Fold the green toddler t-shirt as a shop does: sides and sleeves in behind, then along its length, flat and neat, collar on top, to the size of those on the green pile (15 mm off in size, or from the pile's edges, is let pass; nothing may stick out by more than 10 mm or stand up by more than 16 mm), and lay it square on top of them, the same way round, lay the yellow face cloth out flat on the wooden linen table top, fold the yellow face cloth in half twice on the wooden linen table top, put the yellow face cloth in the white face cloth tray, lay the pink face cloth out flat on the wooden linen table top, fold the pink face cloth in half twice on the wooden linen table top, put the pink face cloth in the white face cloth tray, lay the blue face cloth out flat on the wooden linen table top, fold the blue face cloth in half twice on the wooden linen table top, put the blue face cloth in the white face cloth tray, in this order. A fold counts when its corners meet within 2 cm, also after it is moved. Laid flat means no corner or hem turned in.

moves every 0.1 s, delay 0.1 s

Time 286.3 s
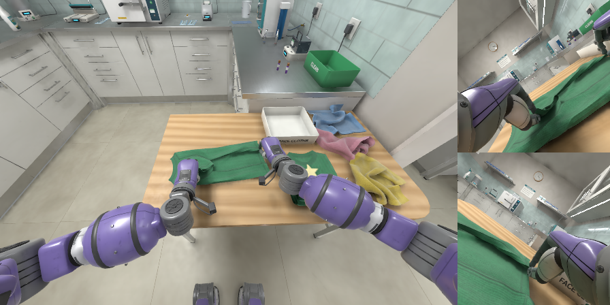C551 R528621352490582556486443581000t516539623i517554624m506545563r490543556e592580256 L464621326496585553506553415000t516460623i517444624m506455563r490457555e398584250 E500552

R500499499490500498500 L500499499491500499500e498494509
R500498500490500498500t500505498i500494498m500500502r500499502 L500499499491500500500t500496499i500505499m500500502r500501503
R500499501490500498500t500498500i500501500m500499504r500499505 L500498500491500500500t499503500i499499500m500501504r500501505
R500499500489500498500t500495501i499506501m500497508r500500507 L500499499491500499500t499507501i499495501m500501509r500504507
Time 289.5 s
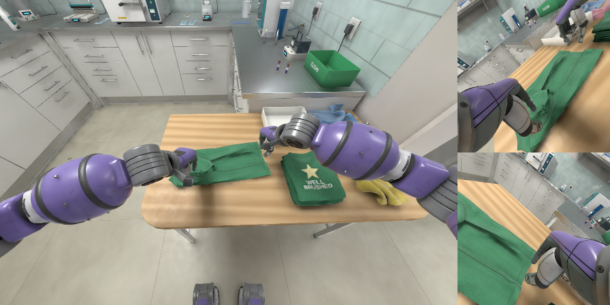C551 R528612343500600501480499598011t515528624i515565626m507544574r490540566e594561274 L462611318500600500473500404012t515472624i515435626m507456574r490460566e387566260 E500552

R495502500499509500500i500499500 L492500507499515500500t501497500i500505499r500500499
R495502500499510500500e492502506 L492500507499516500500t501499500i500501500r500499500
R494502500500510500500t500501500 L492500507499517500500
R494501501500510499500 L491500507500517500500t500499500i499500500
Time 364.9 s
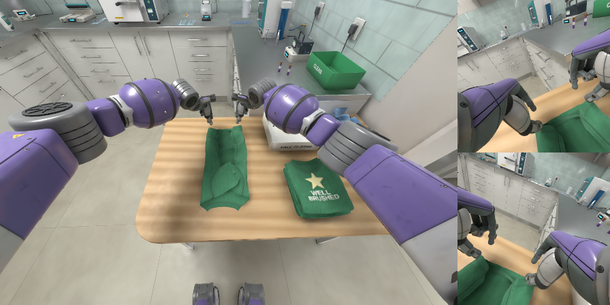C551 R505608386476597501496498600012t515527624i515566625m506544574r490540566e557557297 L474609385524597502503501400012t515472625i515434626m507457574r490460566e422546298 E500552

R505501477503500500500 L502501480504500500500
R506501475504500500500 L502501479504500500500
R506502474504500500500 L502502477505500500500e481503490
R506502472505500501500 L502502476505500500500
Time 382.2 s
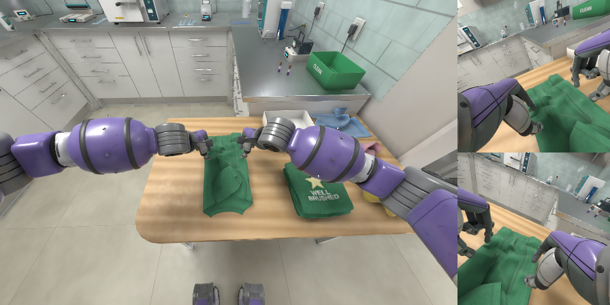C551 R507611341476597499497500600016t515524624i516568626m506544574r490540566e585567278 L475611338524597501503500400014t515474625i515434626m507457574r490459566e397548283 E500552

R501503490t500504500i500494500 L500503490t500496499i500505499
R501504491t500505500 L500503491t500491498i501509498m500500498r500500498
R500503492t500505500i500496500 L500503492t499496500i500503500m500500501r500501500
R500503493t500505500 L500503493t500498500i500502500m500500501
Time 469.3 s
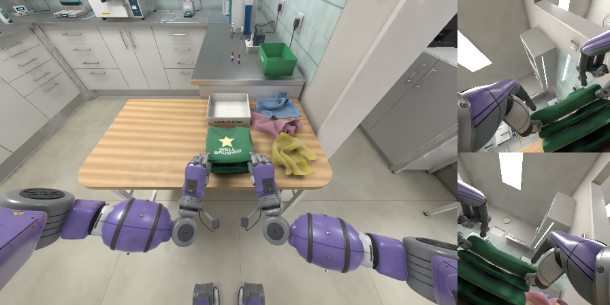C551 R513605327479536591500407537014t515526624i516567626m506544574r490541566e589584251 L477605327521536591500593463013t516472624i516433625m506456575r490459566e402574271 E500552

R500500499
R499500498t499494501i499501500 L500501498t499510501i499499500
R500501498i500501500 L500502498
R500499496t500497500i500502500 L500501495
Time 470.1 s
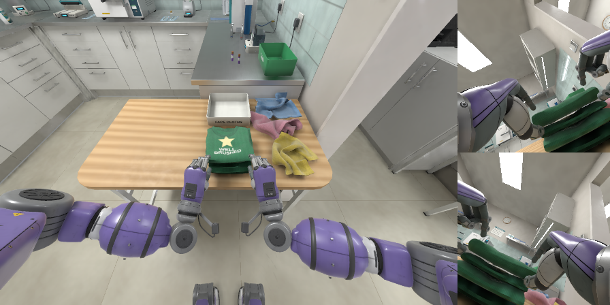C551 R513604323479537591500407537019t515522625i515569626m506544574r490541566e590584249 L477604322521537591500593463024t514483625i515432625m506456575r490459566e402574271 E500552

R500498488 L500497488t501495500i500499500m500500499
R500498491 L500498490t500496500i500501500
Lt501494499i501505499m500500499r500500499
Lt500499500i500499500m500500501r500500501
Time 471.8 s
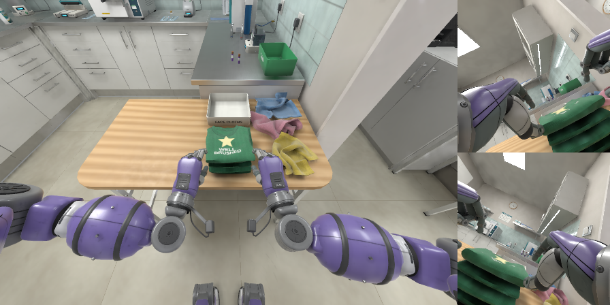C551 R515597321479559578500420560025t515519625i515574626m506544574r490541566e598577249 L475596321521558579500580440025t515481624i515425625m506456574r490460566e394565271 E500552

R503495510484500500500t500497500i500503500 L496495511484500501500t500505500i500495500
R502497511484500499500t500496500i499504500 L496497512484500501500
R503498513484500499500 L495498514484499501500t500505500i500496500
R503498514484501499500t500495500i500505500e500486521 L495499515484499501500t500504500i500497500
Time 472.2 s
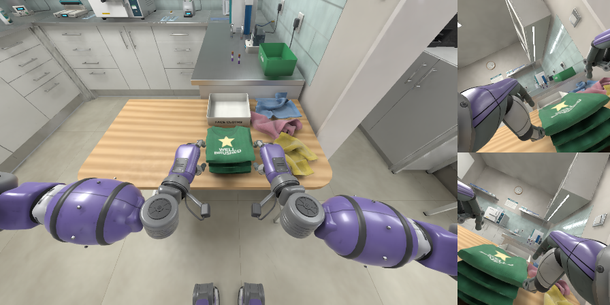C551 R516595325479574564499435576030t515515625i515578626m506544574r490541566e600572254 L474595324520574564500566424033t515486624i515420625m506456574r490460566e390558272 E500552

R503498516483501499500 L496498516484500501500t500504500i500496500
R503499517483500499500t500495500i500505500 L496498518483500501500t500504500i500496500e498477510
R503499518484500499500 L496499519484499501500t501504500i500496500e500477511
R503499518484500499500t500495500i500505500 L496499519484499501500t501505500i500495500
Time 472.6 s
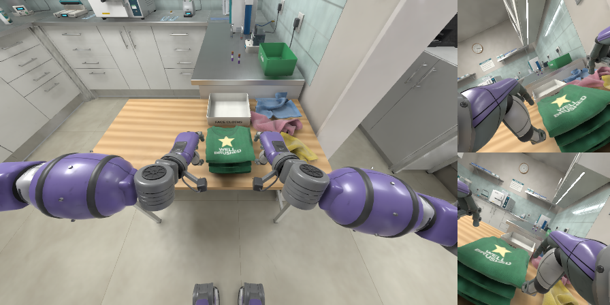C551 R518595331481588543499456590039t515510625i515584626m506544574r490541566e599565264 L472595331518588543500544410040t515491624i515415625m506456574r490460566e389547276 E500552

R504499519484500499500t500495500i500505500 L496499520484499501500t500504500
R504500519485501499500t500495500i500505500 L496499520485500501500t500504500i500496500
R503499520486501499500t500494500i500505500 L497499520486500501500t500504500i500496500
R503499519487500499500 L497500519487500501500t500504500i500496500
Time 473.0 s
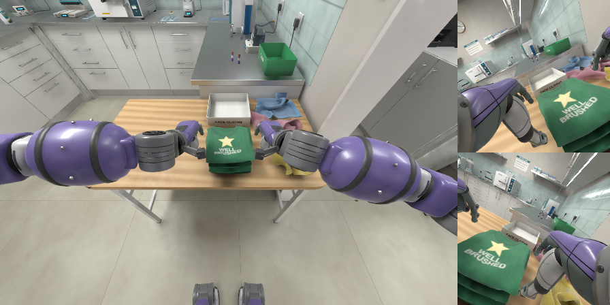C551 R519595338482596523499476597048t515504625i515590626m506544574r490541566e596560272 L470595339517596524500524403048t515496625i515410625m506456574r490460566e391541280 E500552

R503500518488500499500t500496500i500504500 L497499519488499501500t500504500i500496500
R503500517489500499500 L498499518489499500500t500503500i500497500
R503499516491500499500t500497500i500503500 L498500516490500500500t500504500i500497500e509489510
R503499514492500499500 L498500514492500501500
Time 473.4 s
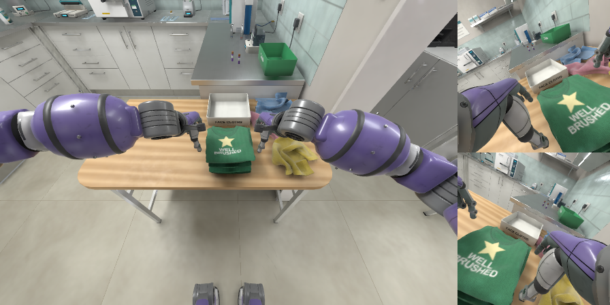C551 R520595344484598508499491600055t515499625i515595626m506544574r490541566e594558276 L469595345516598509500509400054t515500625i515406625m506456574r490460566e394538283 E500552

R502500510494501500500 L498500510494500501500
L499500505
R500500501499500500500
hold
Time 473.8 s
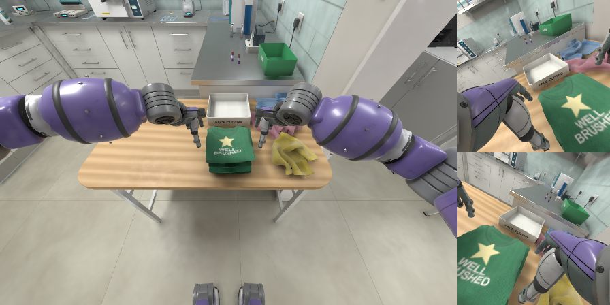C551 R521595348484599500500500600058t515497625i515597626m506544574r490541566e591556280 L468595349515599500500500400058t515503625i515404625m506456574r490459566e396535286 E500552

hold
hold
R500506497t500502500i500497500 L500506502i500502500
R500511495500500499500t500499500i500501500 L501511505t500495501i500506501m500500499r500500499
R500514494 L501514507t500498500i500503500m499500500
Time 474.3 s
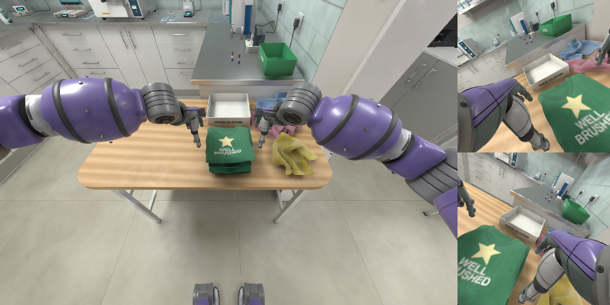C551 R521595348484599500499500600057t515497625i515596626m506544574r490541566e591556280 L468595349515599500500500400058t515503625i515404625m506456574r490460566e396536286 E500552

R500512495501500499500t500497500i500503500 L500513508500499501500t500497500i500505500
R500512494501500499500 L500513507t500498499
R500513494e501503498 L501513506t500497500i500503500m501500500r500500501
R499512496 L501512504t500497500m501500500
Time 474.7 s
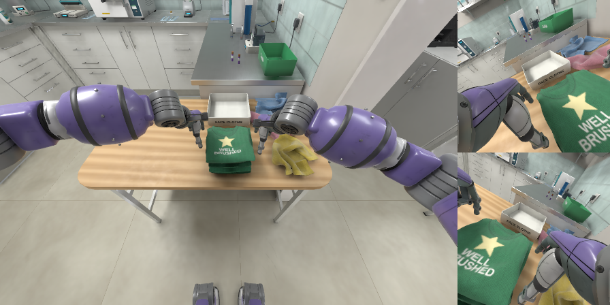C551 R521601345486599500499500600061t514495625i515598626m506544574r490541566e591559278 L469601352514599500501500400051t515499625i515411625m505456574r490459566e399538288 E500552

R499510499 L501510502t500495500i500502500
R499510500 L501508501t500496500i500504500m500500499r500500499
R499510500 L501509500t500499500i500501500m499500500r500500499e503501502
R498506499 L502506500t500499500i500502500
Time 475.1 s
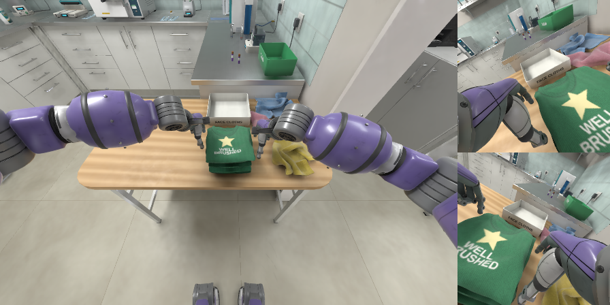C551 R521606344486599500499500600061t515495625i515598626m506544574r490541566e591560277 L469605353514599500501500400044t515494625i515414625m506456574r490459566e400541288 E500552

R498502499 L503502500i500499500m500500501
R498501500 L503500500i500499500r500500501
R498500500 L502500500
R497500500 L502500500i500499500
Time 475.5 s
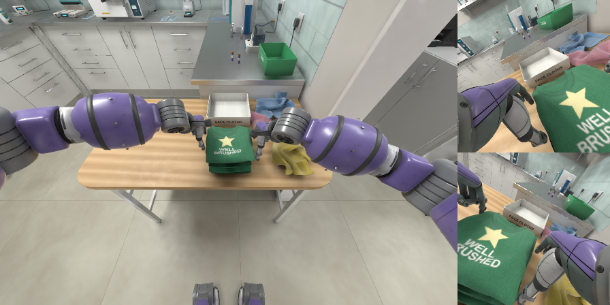C551 R520607344486599500499499600061t515495625i515598626m506544574r490541566e591561277 L470606353514599500501500400044t515494625i515413625m506456575r490460566e401541289 E500552

R497500500 L503500500
L503500500
R498500500 L503500500
R498500500 L503500500
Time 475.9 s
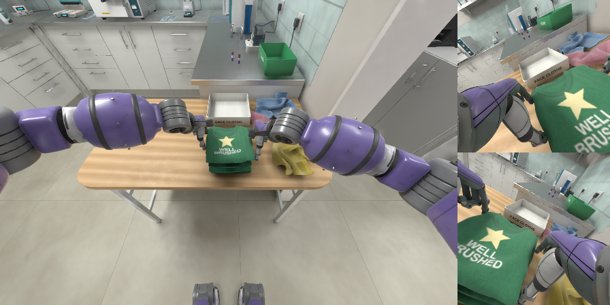C551 R519607344486599500499499600061t514495625i515598626m506544574r490541566e590561278 L471606353514599500501500400045t515494625i515413625m506456575r490460566e402541289 E500552

R498500500 L503500500
Rt500502500i500498500
Rt501506501i501493501m500500498r500500498
Rt501511502i501489502m500500497r500500497
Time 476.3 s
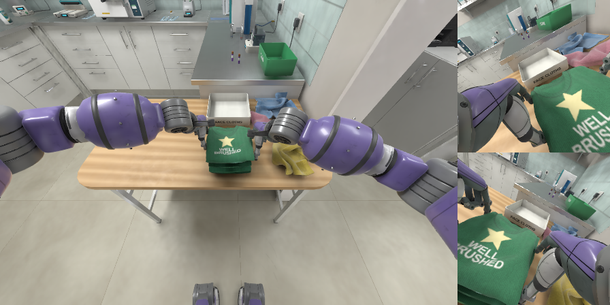C551 R518607344486599500499499600059t515496625i515597626m506544574r490541566e590561278 L472606353514599500501500400045t515494625i515413625m506456575r490460566e402541290 E500552

Rm500500497
Rt500505500i500496500m500500497r500500497
Rm500500497r500500497
Rm500500497
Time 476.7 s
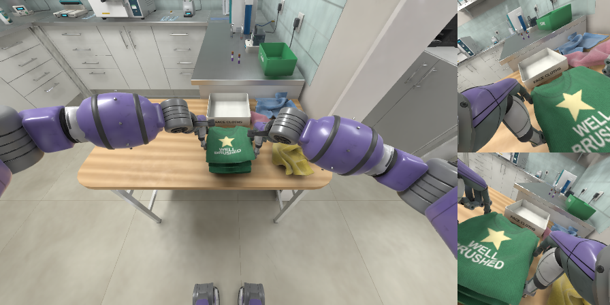C551 R518607344486599500499499600045t515505627i516587628m506544571r490541563e590561278 L472606353514599500501500400045t515494625i515413625m506456575r490460566e402541290 E500552

Rt500499499m500500497r500500497
Rt500498499i500502499m500500497
Rt500497499i500503499m500501498r500501498
Rm501500500r500501500
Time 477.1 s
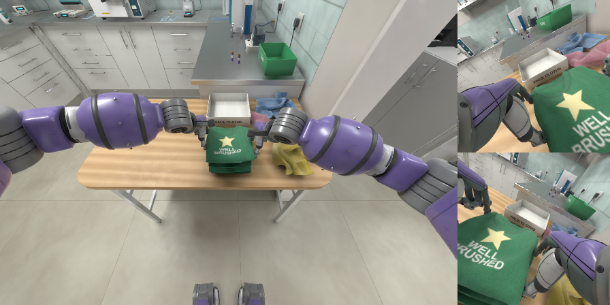C551 R518607344486599500499499600046t515505625i515588627m506544567r490541559e590561278 L472606353514599500501500400045t515494625i515413625m506456575r490460566e402541290 E500552

Rt500499500i500501500m500500502r500500502
Rm500499503r500500503
R499500500t500499500i500501500m500500503r500499503
Rm500500503r500500503 L501500500
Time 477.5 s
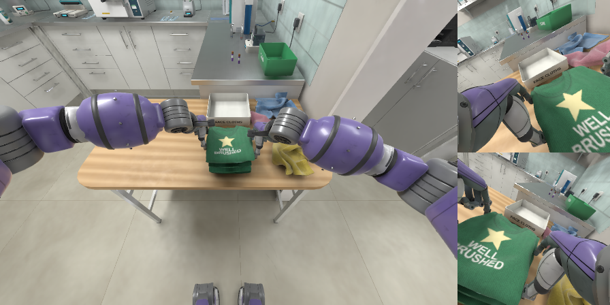C551 R518607344486599500499499600049t515503625i515590626m506543568r490541561e590561278 L472606353514599500501500400045t515494625i515413625m506456575r490460566e402541290 E500552

Rm500500503 L502499500
R500500500500501499500r500500502 L503499500500500501500
R499500500 L503498499
Rm500500501
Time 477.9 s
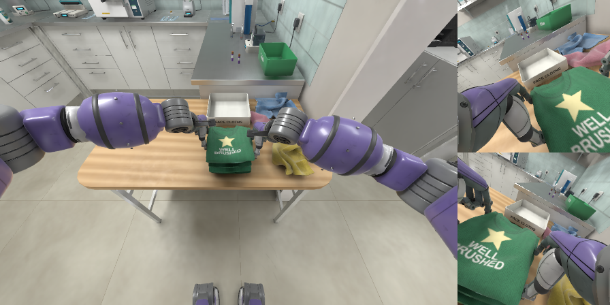C551 R518607344486599501500499600050t515502625i515591626m506543572r490541564e589561278 L473606353514599500501500400045t515494625i515413625m506456575r490460566e403541290 E500552

Rr500500501 L501498500
R499500500 L502498500500501500500
hold
hold
